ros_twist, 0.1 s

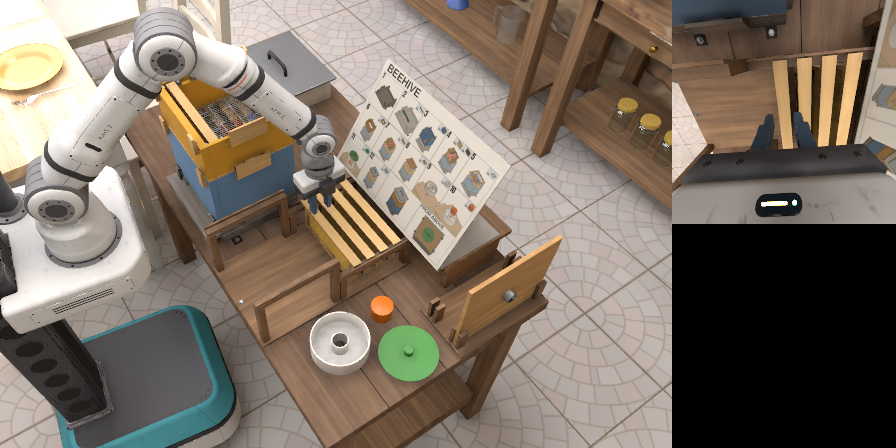R 581 -104 158, 0 -1 -100, 99 14 0, 28. Base. Camera 226 -966 1288, 25 56 -79, 91 -42 0

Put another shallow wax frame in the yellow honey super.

twist: {linear: {x: 0.003, y: -0.018, z: -0.016}, angular: {x: 0.00, y: 0.00, z: 0.00}}
gripper: {position: 0.028}
cmd_vel: {linear: {x: 0.000, y: 0.000}, angular: {z: 0.00}}
